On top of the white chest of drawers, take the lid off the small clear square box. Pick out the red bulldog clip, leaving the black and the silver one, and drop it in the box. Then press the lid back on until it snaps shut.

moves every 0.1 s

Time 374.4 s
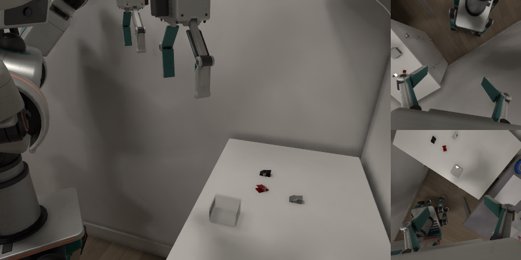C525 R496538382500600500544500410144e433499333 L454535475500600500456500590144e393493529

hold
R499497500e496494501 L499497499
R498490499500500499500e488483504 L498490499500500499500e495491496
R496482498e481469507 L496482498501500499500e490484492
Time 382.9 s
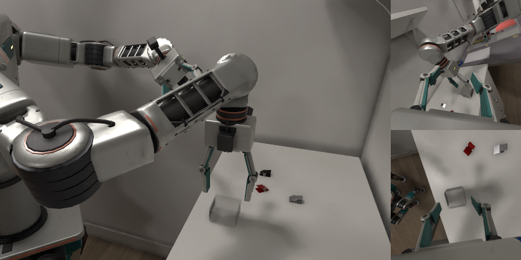C525 R520601386500600500595500467087e456550333 L497554415534519408427568487088e408552527

L548535526476468518500e491535506
L546544534478468519500e492524509
L542552539481468519500
L535559543483468520500
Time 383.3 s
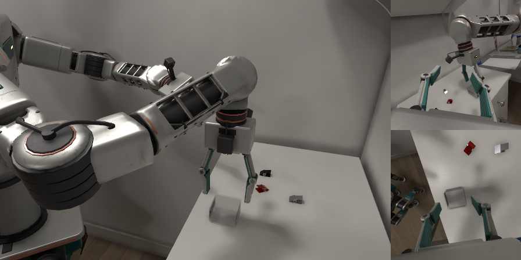C525 R520602386500600500595500467087e456551333 L512567425561507421427544447088e406561528

L529564546485469520497
L523569549487470520500
L517573551490472520497
L510573550492473520500
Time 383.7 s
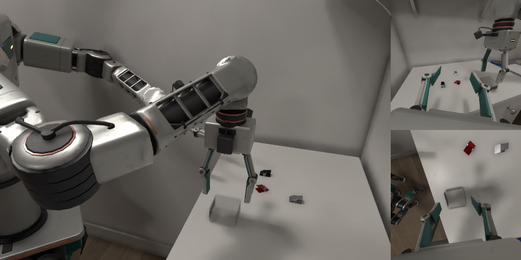C525 R520602386500600500595500467087e456551333 L520588439582512444442518420085e406559531

L503572546494475520500
L497569541496477519500
L494559533498482516500
L494539521499488510500
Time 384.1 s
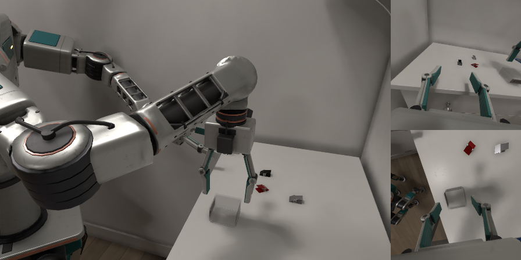C525 R520602386500600500595500467087e456551333 L521608452589525463461503408085e406561531

hold
hold
hold
hold
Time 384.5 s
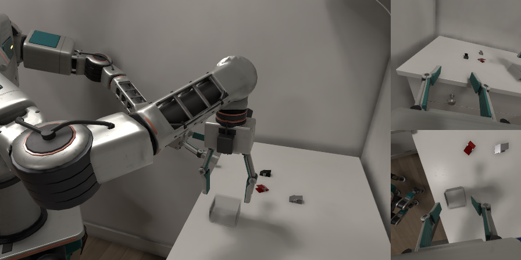C525 R520602386500600500595500467087e456551333 L519615456590530469468500405085e405562530

R500509500500500500492
R500518500
R500522501
R500519501
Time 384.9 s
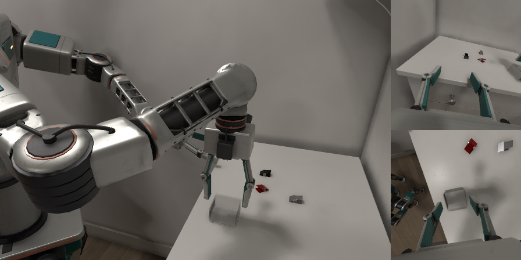C525 R520605386500600500595500468079e456553333 L519615456590531469468500405085e405561530

R500511500
L500500500
R500502500
R500501500500500500482
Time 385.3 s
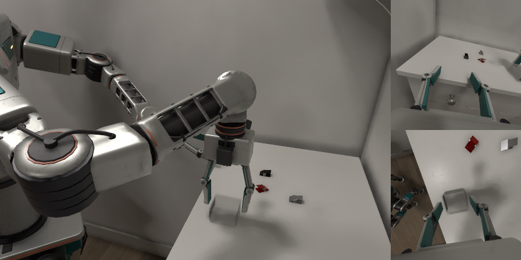C525 R520609386500600500595500467079e456554333 L520615456590531469468500405085e405561530

hold
hold
hold
hold
hold
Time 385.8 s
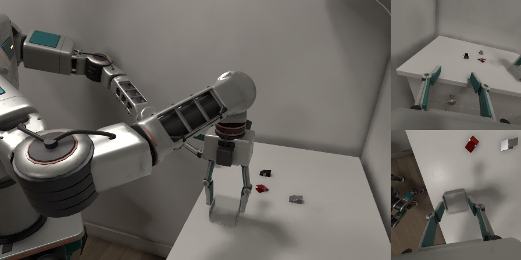C525 R520609386500600500595500467068e456554333 L520615456590531469468500405085e405562530

hold
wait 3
R502492507
R504484516
R508484534
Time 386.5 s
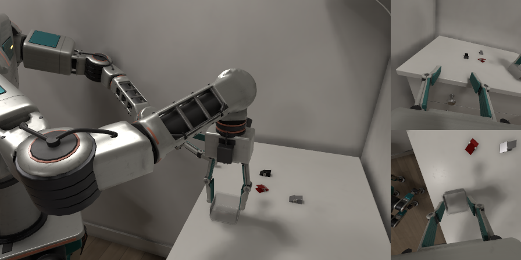C525 R520607388500600500595500467066e457553334 L520615456590531469468500405085e405562530

R511490550e524495537
R514497561e527495547
R515499566e527492551
R515499567e524491554
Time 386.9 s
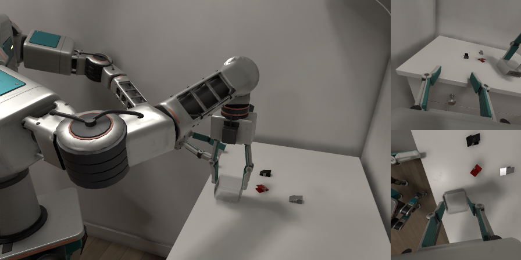C525 R524605406499600500595501467066e465552348 L520616456590531469468500405085e406562530

R515499567e521492556
R515499568e519489559 L500500500
R516499567
R516499567
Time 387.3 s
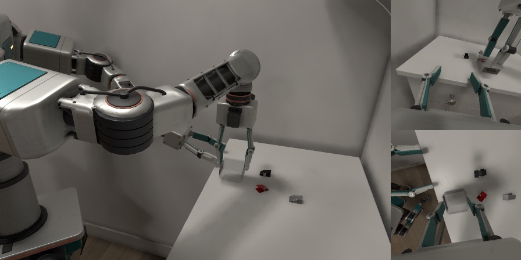C525 R529605428499600499595501467066e472548367 L520616456590531469468500405085e406562530

R515500565
R512503557
R509506545e501493549
R506511528e499497531
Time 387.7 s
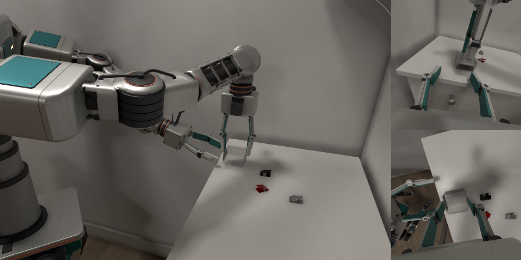C525 R533605445499600499595501467066e473546389 L520615456590531469468500405085e406562530

R504513515
R502511506
hold
hold
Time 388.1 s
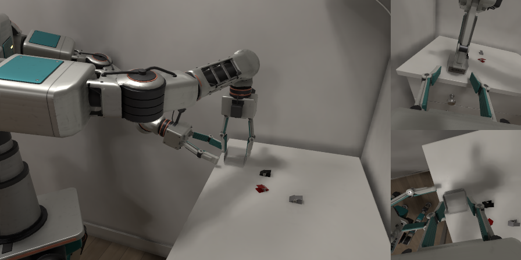C525 R534609451500600500595500467066e473546393 L520616456590531469468500405085e405562530

hold
hold
hold
L508502497500500500492
L516504495
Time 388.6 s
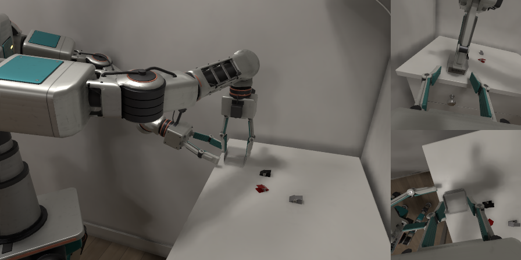C525 R534609451500600500595500467066e473546393 L521616456590531469468500405079e406562530

L520506493
L518506494
L511504496
hold
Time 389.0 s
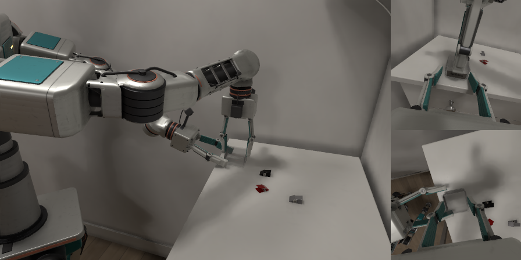C525 R534609451500600500595500467066e473546393 L526617454590531469468500405077e406564522

hold
L501500500500500500477
hold
hold
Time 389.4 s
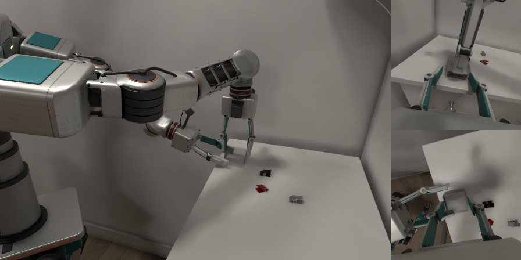C525 R534609451500600500595500468066e473546393 L526617454590531469468500405071e406564521

hold
hold
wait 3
R500497500
R500492500
